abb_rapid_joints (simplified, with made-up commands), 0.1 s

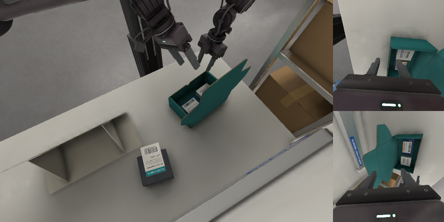R joints 96 60 -99 143 -64 -28 73, 397 -119 319, 48 27 -83, -86 -1 -50, 70. L joints 79 39 -114 117 -48 -16 70, 337 44 136, 1 -30 -95, 100 1 0, 49. Torso joints 932. Base. Camera 665 -385 734, -38 23 -90, 62 79 -6
T_ROB_R: MoveAbsJ [96.5,59.9,-99.1,143.2,-64.1,-27.6,72.9], v10, fine, tool0;
T_ROB_R: g_MoveTo 70.0;
T_ROB_L: MoveAbsJ [78.8,39.2,-113.5,117.2,-47.7,-16.3,69.9], v10, fine, tool0;
T_ROB_L: g_MoveTo 48.6;
Set_torso [931.8];
Set_base [0.0,0.0,0.0];

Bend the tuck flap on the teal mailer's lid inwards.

T_ROB_R: MoveAbsJ [96.4,59.8,-99.1,142.9,-64.2,-27.4,72.8], v30, fine, tool0;
T_ROB_L: MoveAbsJ [78.8,39.5,-113.6,117.2,-47.5,-16.2,69.6], v30, fine, tool0;
Set_base [-0.1,-0.2,0.0];
